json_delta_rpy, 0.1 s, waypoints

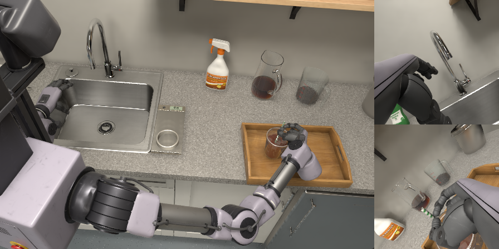R 620 -596 177, 57 76 -31, 75 -63 -17, 0, tips 16 37 108, 21 53 109, 5 44 68, -12 41 60, -27 38 54. L 515 244 156, 71 -5 -71, -70 -13 -70, 96, tips 15 12 123, 26 -105 124, 5 -106 125, -16 -106 122, -40 -102 103. Base. Camera -219 -440 1083, 62 16 -77, 29 -96 4

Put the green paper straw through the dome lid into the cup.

{"right": {"position": {"x": 0.0, "y": 0.0, "z": 0.1}, "grip": 0.13, "thumb": {"thumb_x": -0.5, "thumb_y": -11.9, "thumb_z": 1.1}, "index": {"index_x": 1.2, "index_y": 13.1, "index_z": 0.0}, "middle": {"middle_x": 0.0, "middle_y": -1.0, "middle_z": 5.0}, "ring": {"ring_x": 0.0, "ring_y": -1.0, "ring_z": 4.0}, "little": {"little_x": 0.0, "little_y": -1.0, "little_z": 4.0}}, "base": {"forward": 0.0, "left": 0.1, "turn_left": 0.0}}
